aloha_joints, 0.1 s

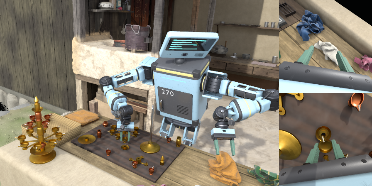R joints 90 43 -99 110 69 -75 -144, 416 -192 76, 1 -1 -100, 57 -82 1, 37. L joints 123 83 -121 135 31 -77 -84, 441 444 243, 62 39 -68, 53 -85 0, 68. Torso joints 469. Base. Camera 1514 575 900, -80 -49 -34, -53 84 5
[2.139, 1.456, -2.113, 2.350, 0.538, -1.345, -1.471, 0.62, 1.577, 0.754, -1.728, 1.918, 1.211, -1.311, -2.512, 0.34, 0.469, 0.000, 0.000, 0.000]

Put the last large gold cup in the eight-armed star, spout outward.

[2.140, 1.455, -2.113, 2.350, 0.538, -1.346, -1.471, 0.62, 1.560, 0.855, -1.765, 2.062, 1.160, -1.296, -2.606, 0.25, 0.469, 0.000, 0.000, 0.000]
